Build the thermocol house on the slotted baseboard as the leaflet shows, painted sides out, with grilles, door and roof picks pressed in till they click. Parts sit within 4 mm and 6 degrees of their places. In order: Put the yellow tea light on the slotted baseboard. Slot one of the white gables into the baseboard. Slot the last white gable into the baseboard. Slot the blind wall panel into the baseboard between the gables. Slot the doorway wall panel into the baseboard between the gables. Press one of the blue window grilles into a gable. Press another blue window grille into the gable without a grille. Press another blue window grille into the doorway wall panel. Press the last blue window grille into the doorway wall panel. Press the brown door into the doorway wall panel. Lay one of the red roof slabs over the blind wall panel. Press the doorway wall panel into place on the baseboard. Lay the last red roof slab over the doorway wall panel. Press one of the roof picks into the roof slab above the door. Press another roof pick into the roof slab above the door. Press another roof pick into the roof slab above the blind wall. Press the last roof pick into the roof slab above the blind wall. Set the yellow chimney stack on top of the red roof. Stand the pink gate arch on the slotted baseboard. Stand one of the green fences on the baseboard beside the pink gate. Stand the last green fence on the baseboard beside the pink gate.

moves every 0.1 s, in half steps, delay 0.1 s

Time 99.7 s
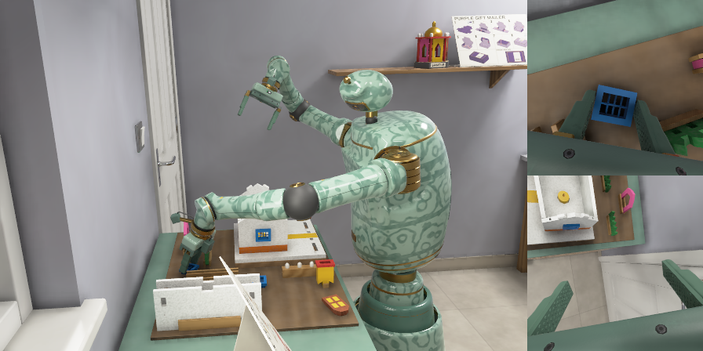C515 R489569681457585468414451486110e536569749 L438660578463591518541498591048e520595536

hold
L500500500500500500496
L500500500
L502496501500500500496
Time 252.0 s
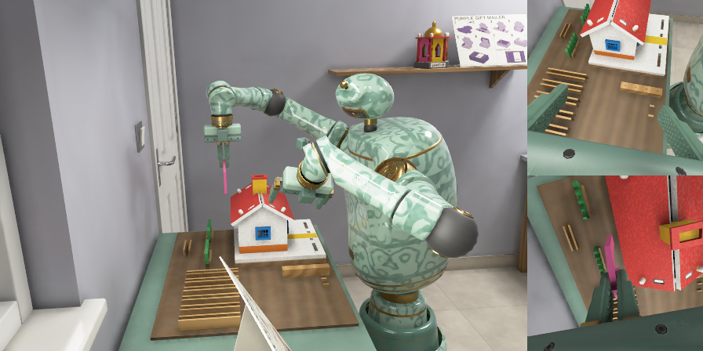C515 R467593620500600500600500507007e509551683 L517595539477569569597520512110e584585466

B487453501
R501500503 B487457501
B489464501
B492473500
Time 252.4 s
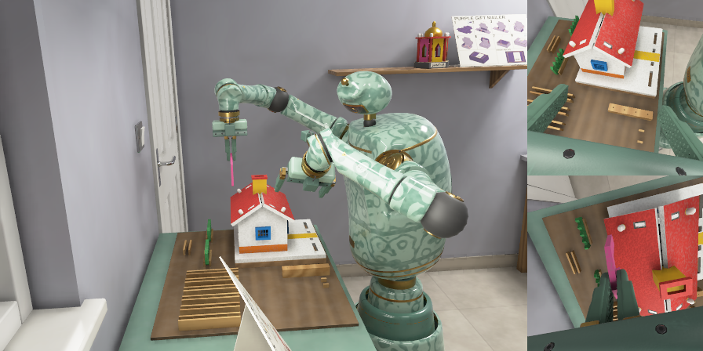C515 R471593641500600500600500507007e512551702 L522595560477569568597520512110e589585485

B496484500
hold
hold
hold
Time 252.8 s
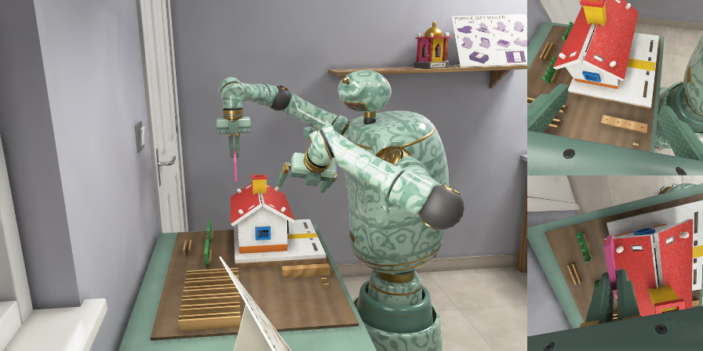C515 R472593647500600500600500507007e513551706 L523595566477569568597520512110e589585489

hold
hold
hold
hold
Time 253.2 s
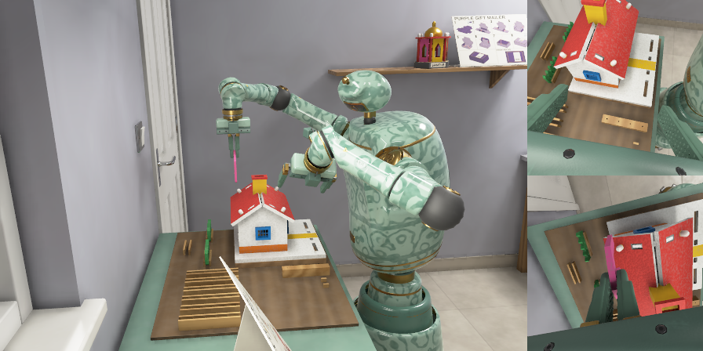C515 R472593646500600500600500507007e513551706 L523595565477569568597520512110e589585489

hold
hold
R523496493502500501500
R549494485504500500500
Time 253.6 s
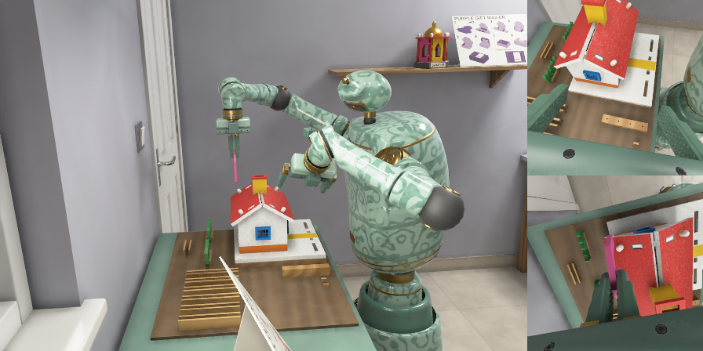C515 R473593646500600500600500507007e513551706 L523595565477569568597520512110e589585489

R573490478505502498500
R589490472507502499500
R596494471507500499500
R602498469507500499500
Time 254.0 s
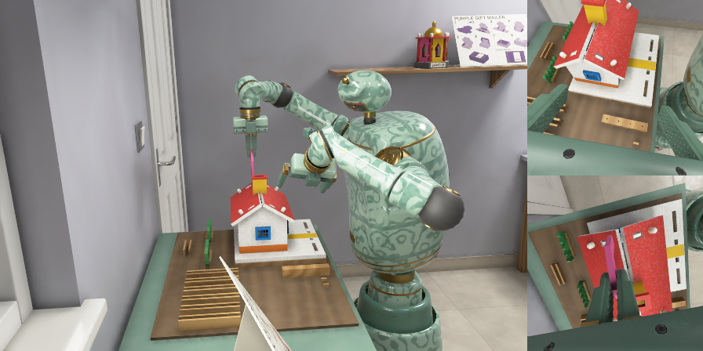C515 R492591640500600506600500507007e515547706 L523595565477569568597520512110e589585489

R602504469505500498500
R599512470505500498500
R597524469
R593536469
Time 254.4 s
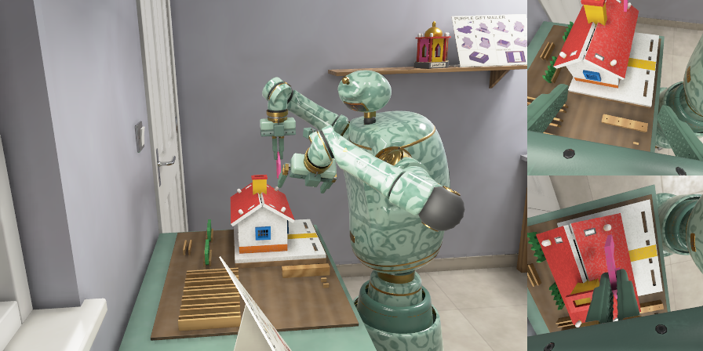C515 R514594633500600509600500507007e514547701 L523595565477569568597520512110e589585489

R586548471500500500500
R573558474
R553558480496500500500e473548468
R535558485494500499500e475548482
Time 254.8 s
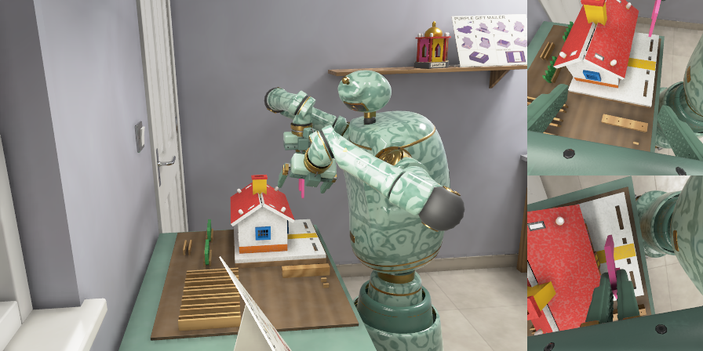C515 R530606628499600508600501507007e509554693 L523595565477569568597520512110e589584489

R523568488494500499500e478546486
R518580489492500499500e480556486
R513586491492500499500e479564493
R507584494494500499500
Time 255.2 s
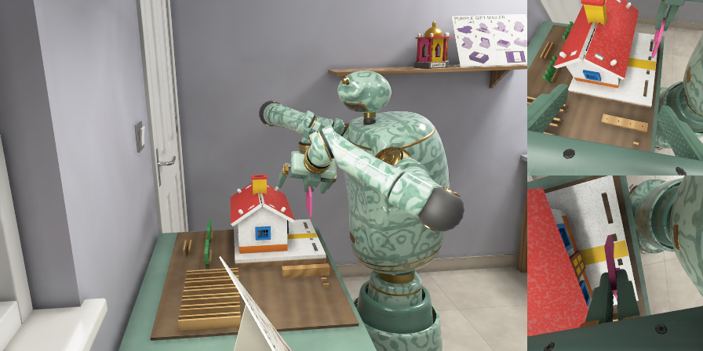C515 R534623625499600503600500507007e504566690 L522595565477569568597520512110e589585489

R503568497496500500500
R500546500
R500522500
R500504500
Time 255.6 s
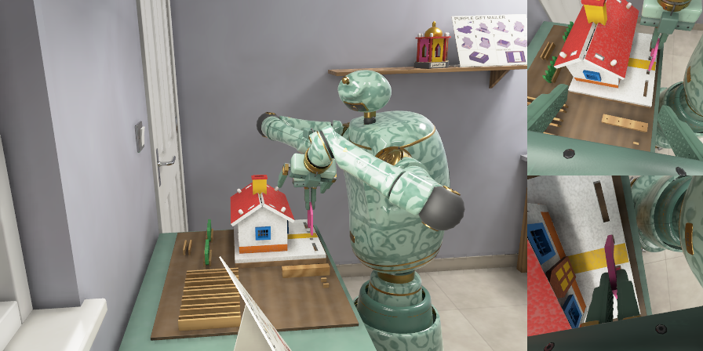C515 R534634625499600501600501507007e503573690 L523595565477569568597520512110e589584489

hold
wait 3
R501508498498498499500
R502520496497498501500
R501526498
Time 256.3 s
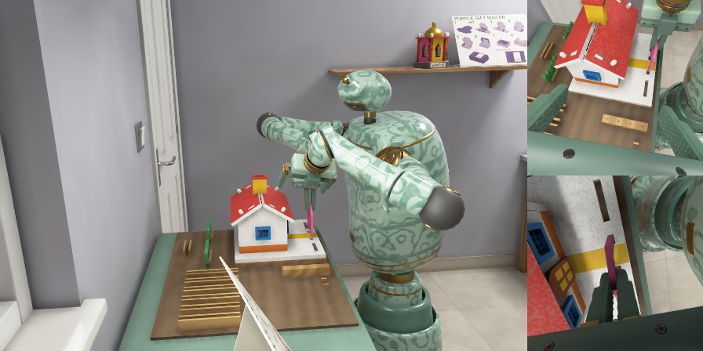C515 R534635624499600500600500507007e502575689 L523595565477569568597520512110e589584489

R501526498
R502518501
hold
hold
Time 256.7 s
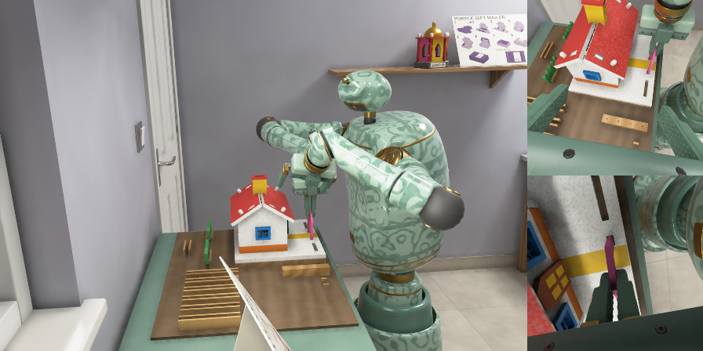C515 R534640624499600500600501508007e502577689 L523595565477569568597520512110e589584489

hold
R500498500500500500513
hold
hold
hold
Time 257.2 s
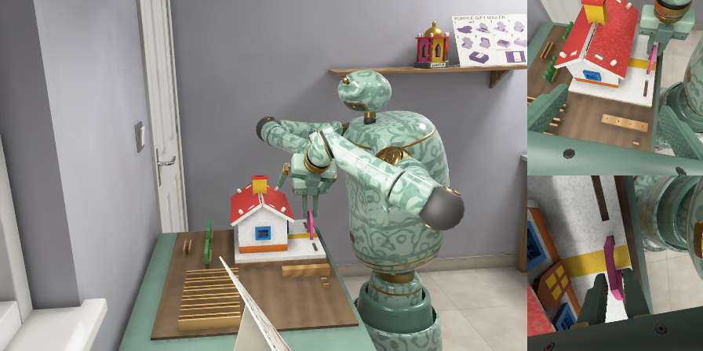C515 R534640624499600500600501508020e502577689 L523595565477569568597520512110e589584489

R502492501 L495500502496502498460
R502474501 L479502504493500497460e402594513
R498462499 L463506505488498497460e396570521
R498448505500508500500 L449508512483498494460e399528525
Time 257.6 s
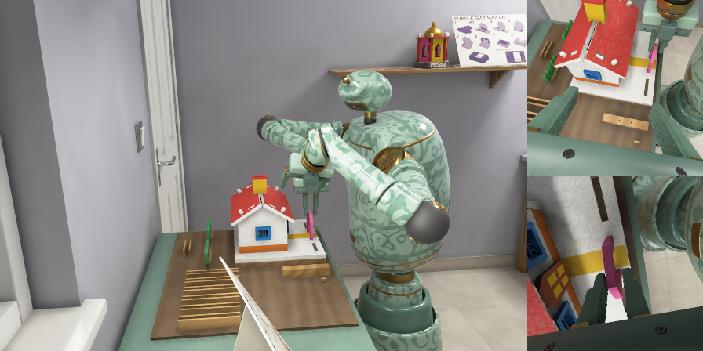C515 R534637624499600500600501508020e502575689 L521595565479571567598519511071e579595490

R499432513497520501500 L442510518479498493466
R494428524494536504500 L440512521478500495500
R490430533493550506500 L442514522480500495500
R487434538491558505500 L437520529479498493500
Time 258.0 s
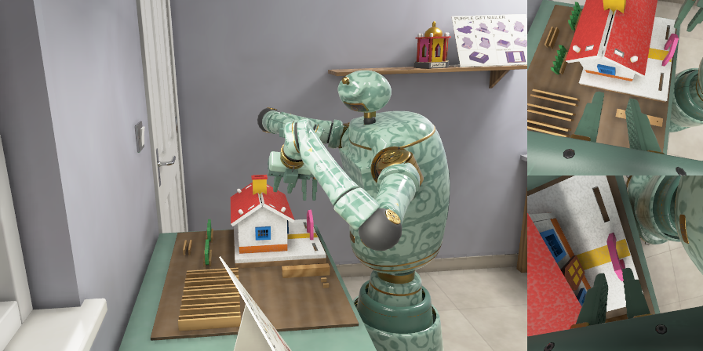C515 R533622628497600497599503487020e505566697 L507598568482582555598515509028e553597499

R487438538491560505500 L427526535475498493500
R487444538489560504500 L420532541475498493500
R487448538490560502500 L421536543476498494500
R488452536490558502500 L425542545476498494500e426496576
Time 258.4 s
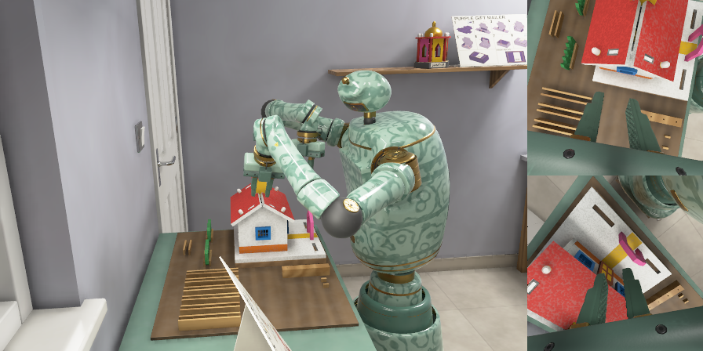C515 R530608636491599492583503444020e509562709 L490604576488591539599510508028e534594512

R488454536488558501500 L427546546476498494500e433502580
R487458538487558501500 L427550544478498495500e444506580
R487460538485558500540 L428552542480500495500
R490462537485558500540 L434556540481500494500
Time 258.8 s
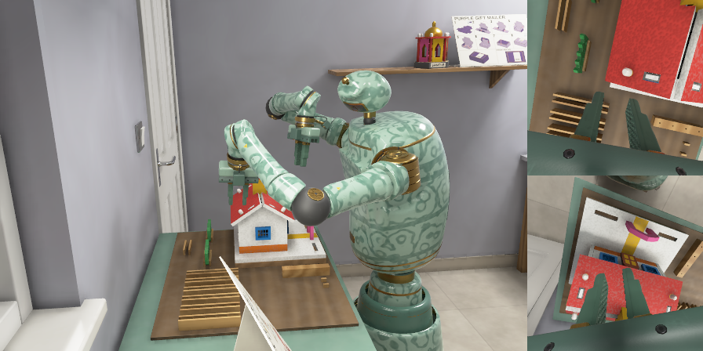C515 R527598644486598487550496413022e514561721 L473615585493597523600506507028e521594531

R490464537485558500540e522504543 L434562538481498494500
R488466536484558497540 L435566537480498495500
R486468535484556497533 L439570534482498496500
R488468536482556496500 L452572529484498497500
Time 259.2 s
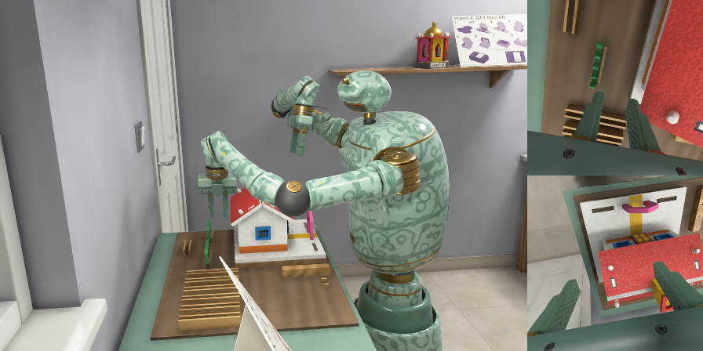C515 R524591653480596482507483402110e519561731 L458628593498600508600501507028e513596552

R490468537480558495500 L466576522488500497500
R488468536480556495500 L480566511494500499500
R486470535480554495500 L492550503
R488470536479556493500 L500528500
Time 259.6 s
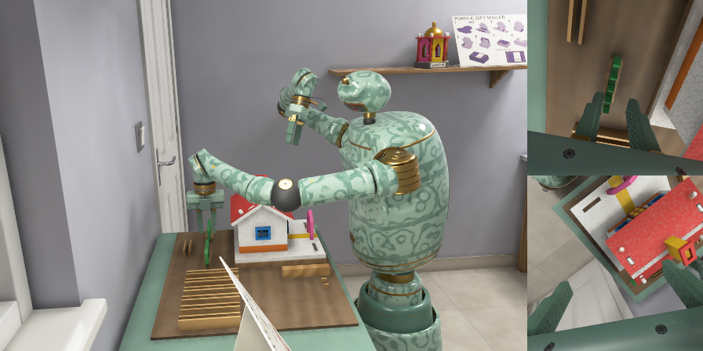C515 R520583661475594477465469412110e526563740 L451643597501600500600499508028e513601562

R490468537477556492500
R488466536477554492500
R488464536477554492500 L500500500
R489464534477552492500
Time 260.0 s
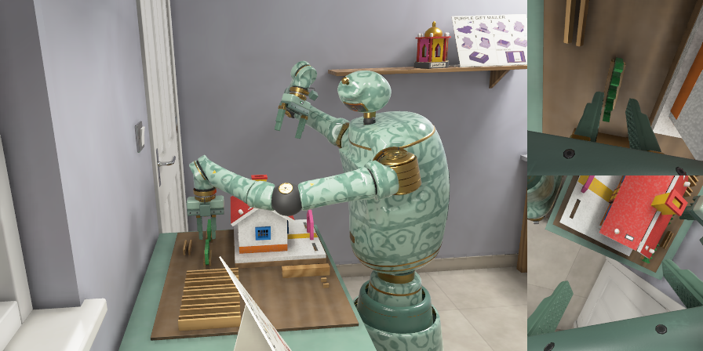C515 R517576669470591472430459442110e533565747 L451645597500600500600500508028e513602562

R490466533477548492500
R490472526481538494500
R494480519489526495500
R498490510495514498500
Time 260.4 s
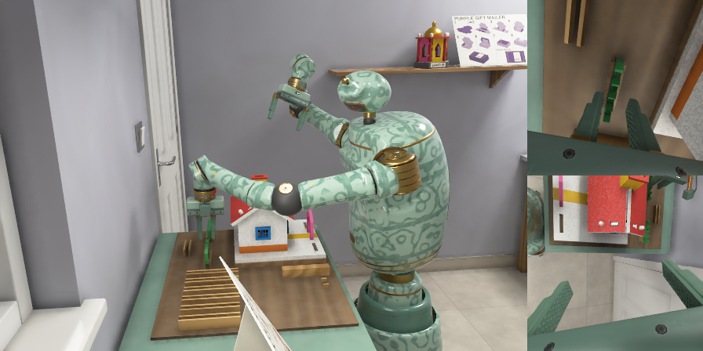C515 R515570676465588469413457475110e537566750 L451645597500600500600500508028e513602562

hold
hold
L500514496
L497528492503500499500
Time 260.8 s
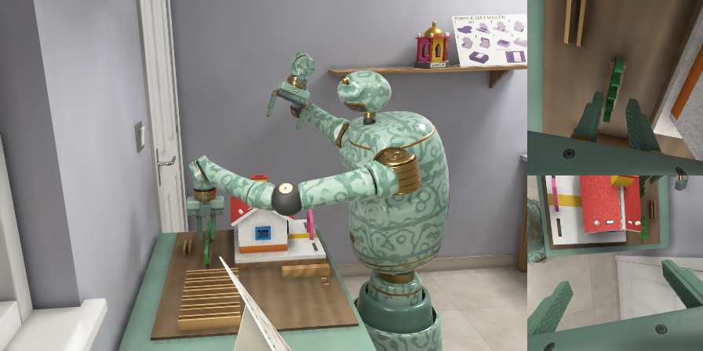C515 R515569677465588469412457479110e538566750 L451646597500600500600500508028e513603562

L498536495
L499536497
R502498501 L500532500500500500500
L502526501
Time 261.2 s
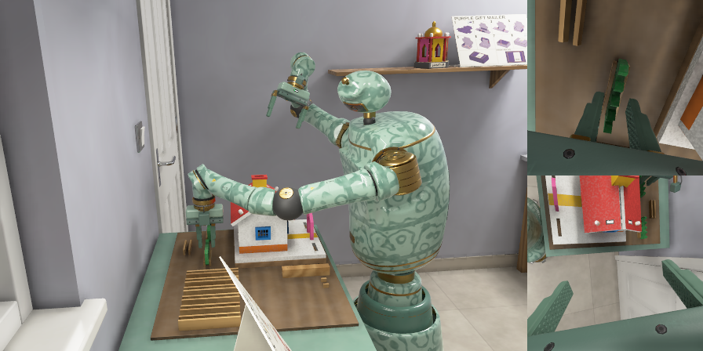C515 R515569677465588469412457479110e538566750 L451654595501600501600499508028e514606563

L502514501
hold
hold
L501498498500500500497
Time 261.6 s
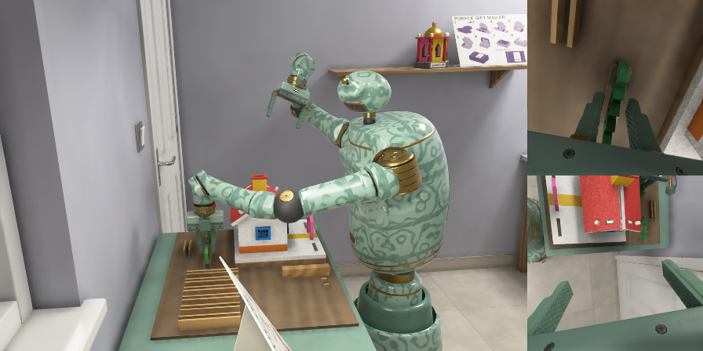C515 R515569677465588469412457479110e538566750 L451657596501600501600499508028e514607563

hold
hold
L502498501500500500497
hold
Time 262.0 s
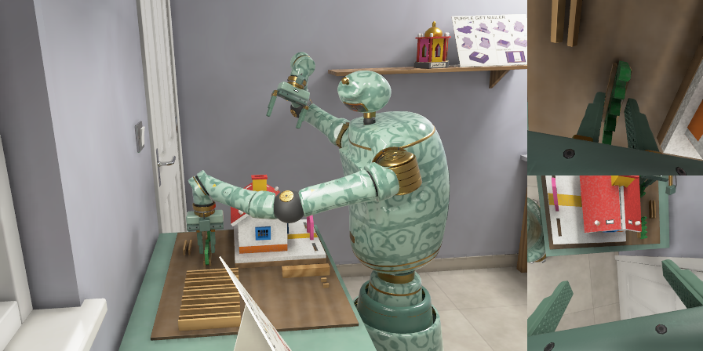C515 R515569677465588469412457479110e538566750 L451656596501600501600499508022e514607563

L500500500500500500497
hold
L500498500500500500497
hold
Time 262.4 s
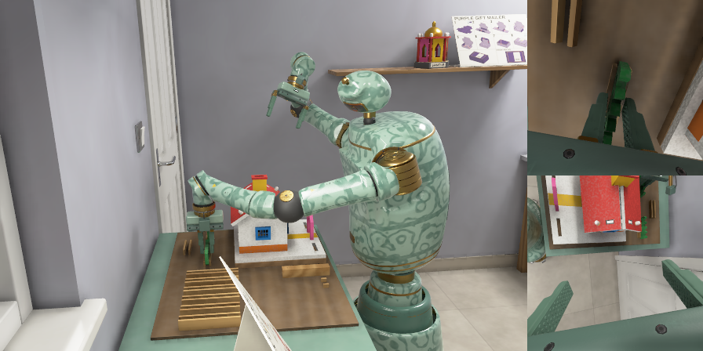C515 R515569677465588469412457479110e538566750 L451657596501600501600499508016e514607563

L502498501500500500497
hold
L501500498500500500497
L501500498
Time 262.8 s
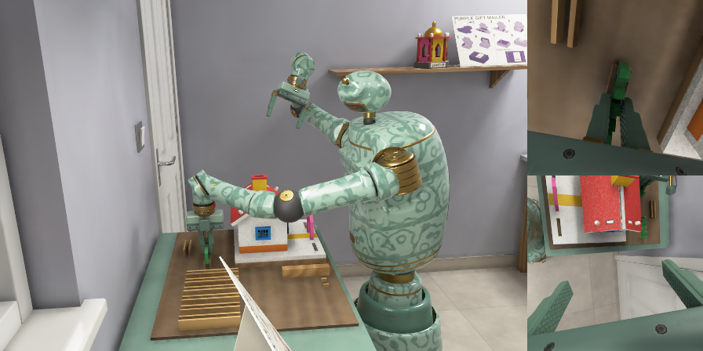C515 R515569677465588469412457479110e538566750 L451657596501600501600499508010e514607563

L503498499500500500497
L502498501
hold
L500494500
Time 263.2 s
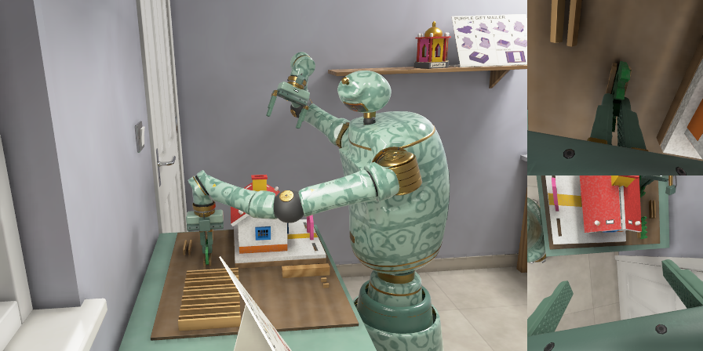C515 R515569677465588469412457479110e538566750 L451657596501600501600499508007e514607563

L500474500
L502450501
L505426509501500503500
L508412521
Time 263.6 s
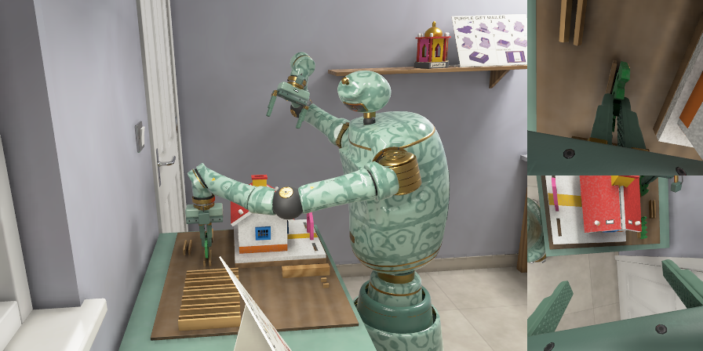C515 R515569677465588469412457479110e538566750 L451646596500600502600500508007e513603562

L511408538503498503500
L516408551504498506500
L521410556504500506500
L525412557504500506500
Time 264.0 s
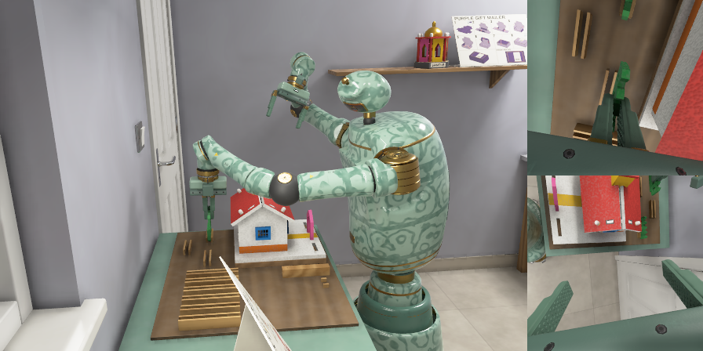C515 R515569677465588469412457479110e538566750 L453629605497600504600503509007e512595564

L528416561505500504500
L534418561505500504500
L539424564505500504500
L546428564505500504500
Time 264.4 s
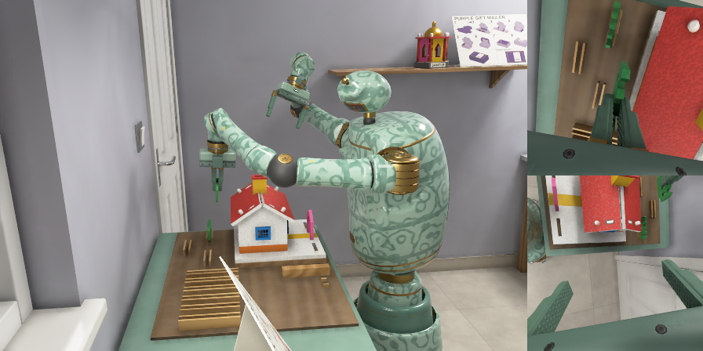C515 R515569677465588469412457479110e538566750 L461608620492599507599507509007e512581570

L556436567505502502500
L562444567
L566460563504502502500
L568474555504500500500
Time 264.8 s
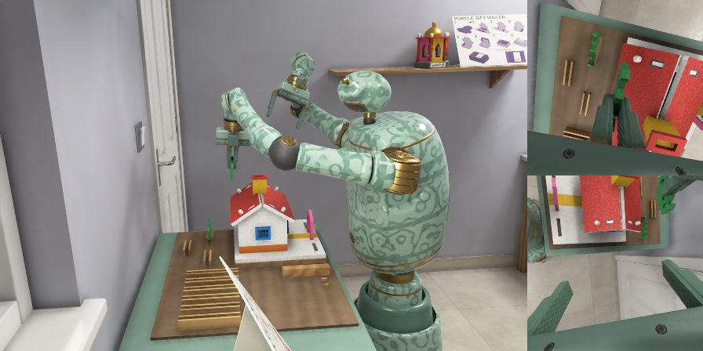C515 R515569677465588469412457479110e538566750 L472597634491599510599509508007e513573574

L564488544
L559498535503502499500e501498507
L568512535501502498500e500508504
L582524537500502496500
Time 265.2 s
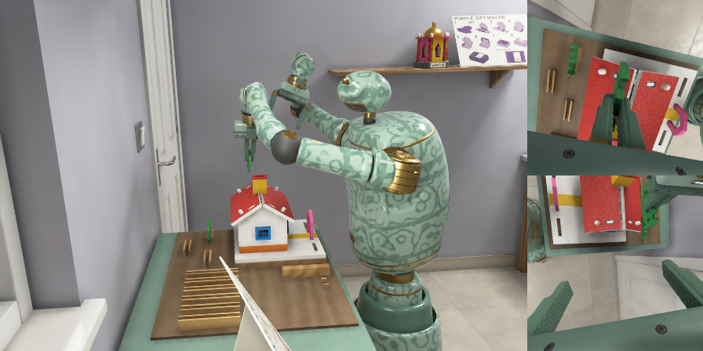C515 R515569677465588469412457479110e538566750 L488596644491599511599508508007e514570577

L591540532500502496500
L590554523498500495500
L586564514496500494500
L579570509496500494500e494540504
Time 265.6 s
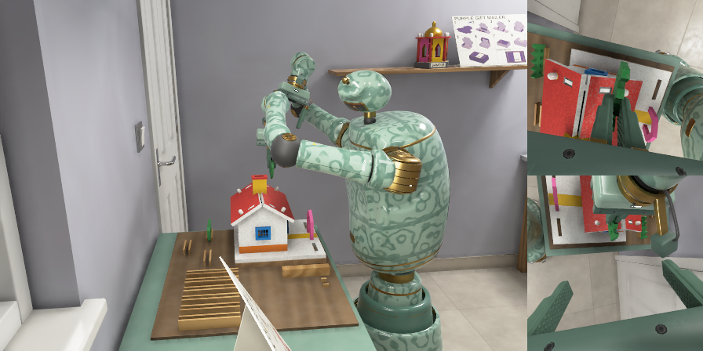C515 R515569677465588469412457479110e538566750 L507607650494599509600505508007e513573577

L574576502496500494500
L569582498496500494500
L567584493494500493500
L564586489494500495500e499552508
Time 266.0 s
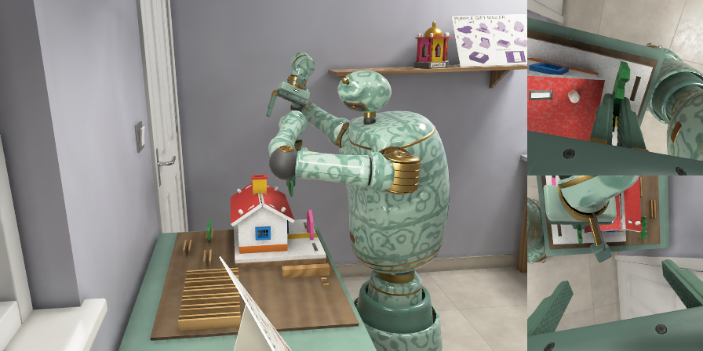C515 R515569677465588469412457479110e538566750 L523625650498600505600501508007e512583578

L552584491495500496500e500560504
L540580489495500496500e503558503
L524564491e504548502
L511544496
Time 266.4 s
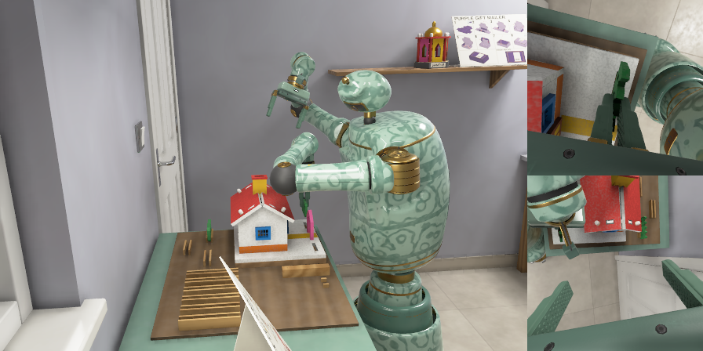C515 R515569677465588469412457479110e538566750 L532643648501600501600499508007e513595579

L503522499
hold
hold
hold
hold
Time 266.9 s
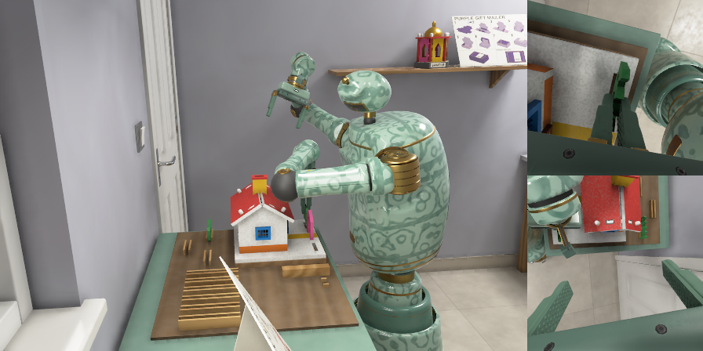C515 R515569677465588469412457479110e538566750 L532646648501600501600499508007e513597579

L499510493498500499500
L498520486496500498500
L498526490496498498500
L499528497
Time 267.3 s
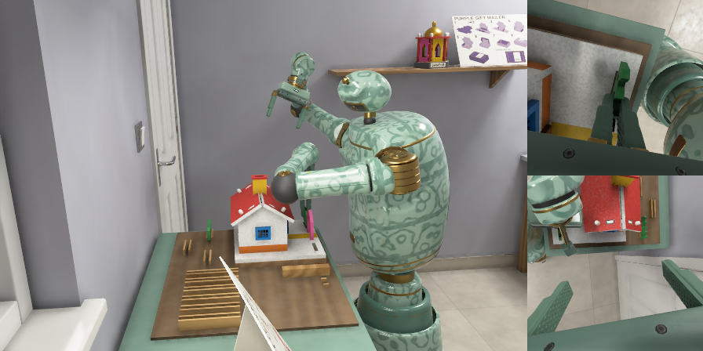C515 R515569677465588469412457479110e538566750 L531649646502600500600498508007e513599578

L502516501
hold
hold
hold
L500500500500502500513
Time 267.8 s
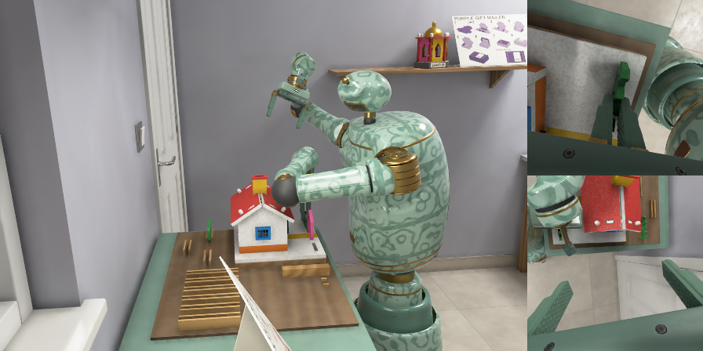C515 R515569677465588469412457479110e538566750 L531652646502600499600498509007e513601578

hold
hold
hold
R496502498504494502460 L503486499
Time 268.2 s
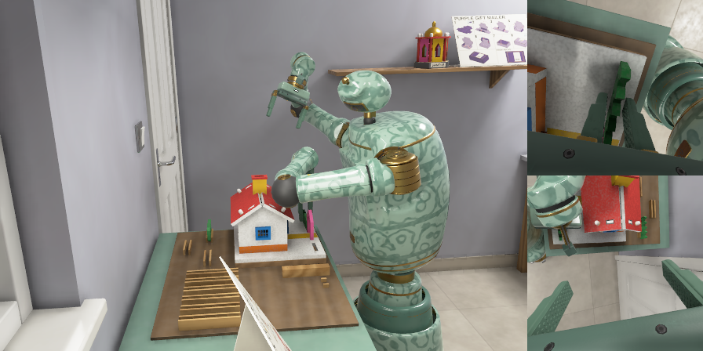C515 R515569677465588469412457479110e538566750 L531652646502600499600498508020e513601578

R487506494509482504460 L501466498
R477510487515468507460 L501446494e495460498
R470516484521456507460 L498432484501500503500e493450486
R465518484523452508466 L497426468504502506500e492444468
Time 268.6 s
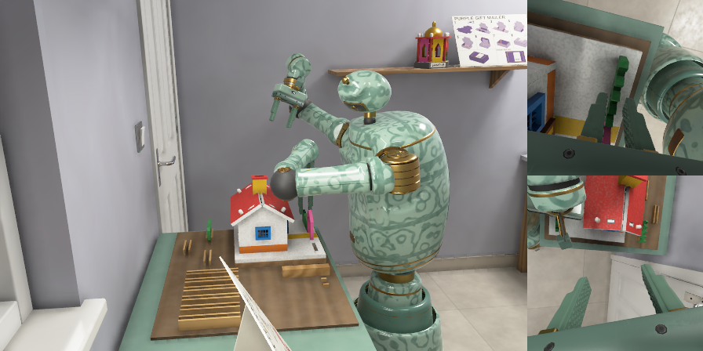C515 R510571675468590471422458455032e535566748 L531641645501600500600499508020e512593577

R465518484521454507500 L495424447507504508500e494444440
R470516484518458508500 L493424433508504510500e499446425
R472516483516462507500 L493426427508504512500e504452418
R470518484517462506500 L492428424509506513500e512454411
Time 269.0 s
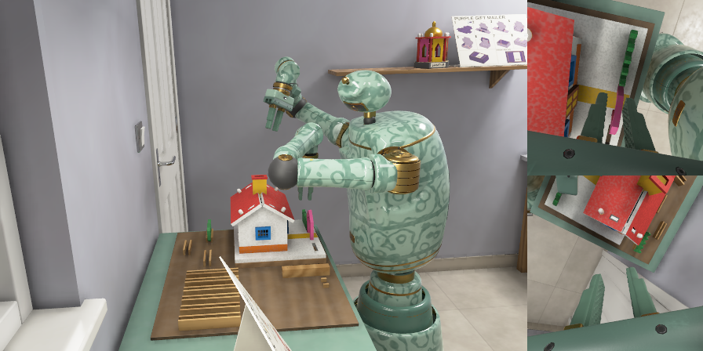C515 R503576671472593475444463426028e531565745 L530624631493600507600507505020e512581561

R466522483517458506500 L491432422509506513500e519460405
R464524482516456507500 L491438417509506513500
R468522483515462507500 L491440413509506513500
R470522484514462504500 L492442411509506513540
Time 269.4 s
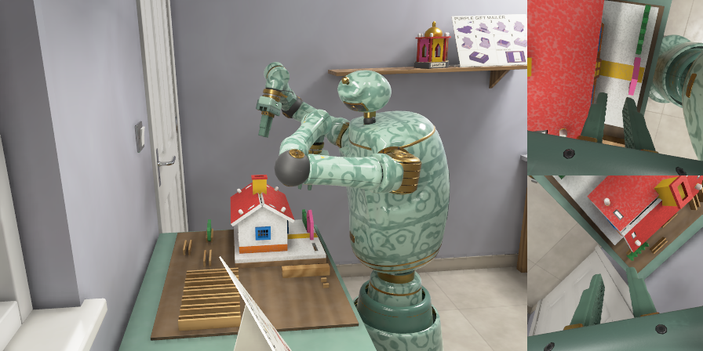C515 R495581668476595479471472408028e527564741 L528610613483597516598517501020e518574539

R465526480515456505500 L492448411509506515540e553502392
R463528479514456504500 L489452412509506515540e560512400
R467526481512462503500 L489456416508506512540e566516407
R466528483512462503500 L493462427508504512540e564520421
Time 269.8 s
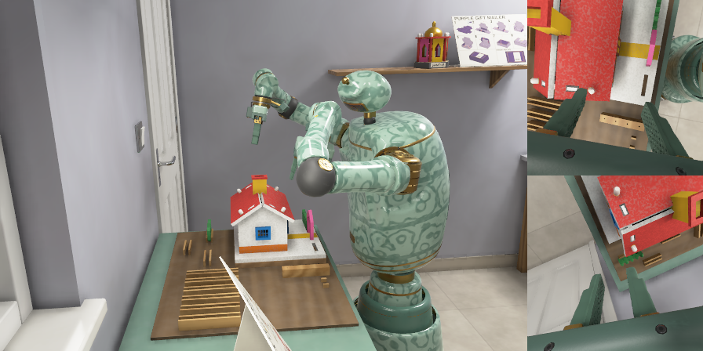C515 R487587663480596482503482402028e522564735 L527599594473593524596528498096e531576516

R463534481514456504500 L495468438506504511514
R462536478514454502500 L493468438506504511500
R465532480513460501500 L491460423508504512500
R467532481510462502500 L492452415507504514500
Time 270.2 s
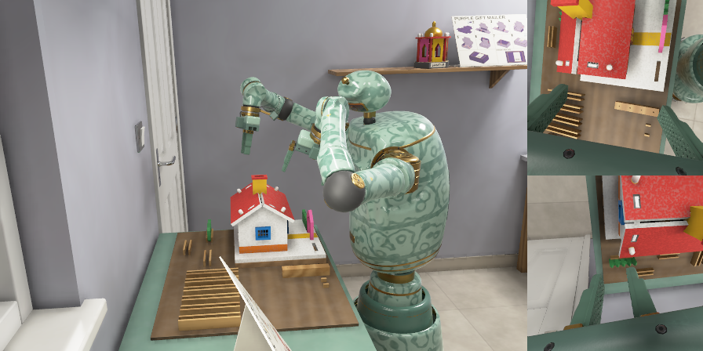C515 R480594659484598486531491405028e518564731 L525592582466589530593536497110e542579506

R463538479510456502500 L493450418507504514500
R461542480511454500500 L494458431508504512500e570522466
R463540479509458500500 L494468449505502509500
R465538480508460501500 L496482470502502505500
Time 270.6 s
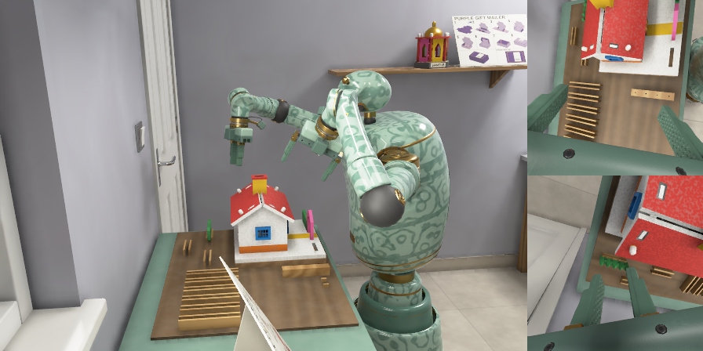C515 R470604654489599489563499423028e512566722 L524582564458583536589546496110e562585494

R463544481508458501500 L500492489
R461546480509456500500 L501498498
R462548478507456499500
R463548479507458499500
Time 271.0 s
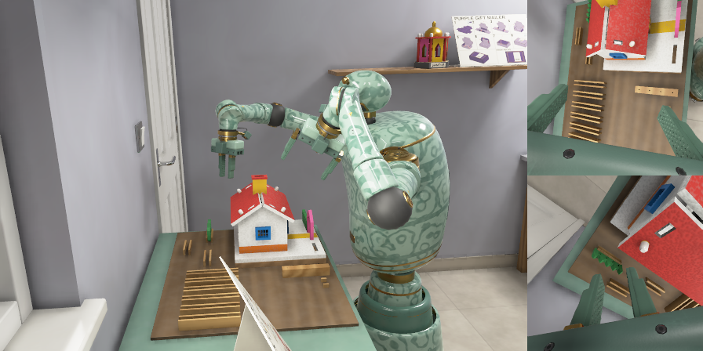C515 R462614649493600493585502448028e508569713 L524581563458583537588547496110e564585493

R464546482507458499500
R461554480507454499500
R454568475508446497500
R454578475506446496500
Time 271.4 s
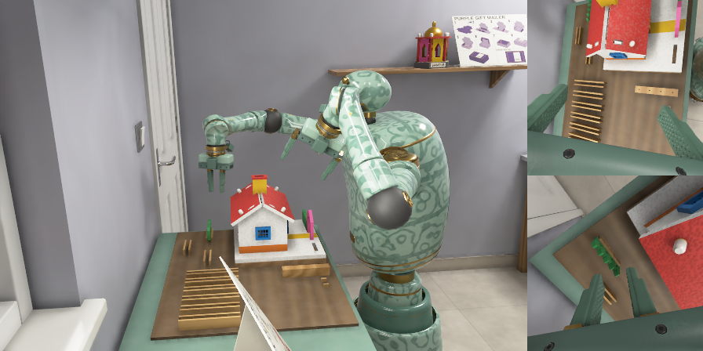C515 R453627645498600497598502482028e504573700 L524581563458583537588547496110e564585493

R461582480505456498500
R475574487503470499500
R490558493502484501500
R498536499
